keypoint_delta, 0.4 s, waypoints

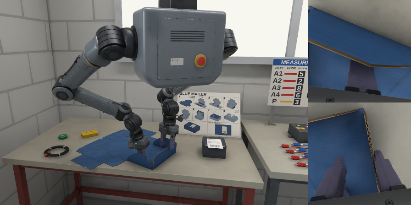R 71 531 1116, -6 100 4, 80 8 -59, 46. L -54 582 1063, 23 97 7, -88 18 44, 0. Base. Camera 599, 0 26 97, 100 0 0

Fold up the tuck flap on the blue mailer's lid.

R470515522491499509505502496 L501512495500500497500500497 B500500500
